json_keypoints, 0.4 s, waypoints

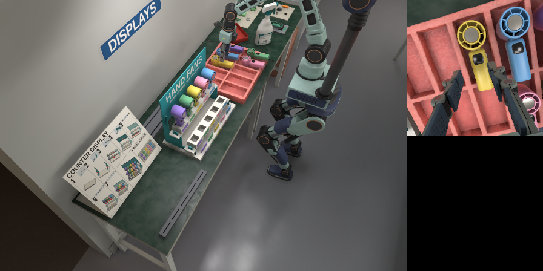R 506 89 121, 7 -1 -100, 0 -100 1, 45. Base. Camera -24 1387 1266, 27 -52 -81, -89 -45 0
{"arm": {"points": [497.1, 89.8, 240.9, 505.6, 121.5, 121.0, 505.8, 56.5, 121.4]}, "base": [0.0, 0.0, 0.000]}

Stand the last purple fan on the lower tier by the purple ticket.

{"arm": {"points": [580.4, -54.0, 227.4, 531.8, -22.8, 117.3, 532.3, -87.8, 117.9]}, "base": [0.0, -0.1, 0.000]}
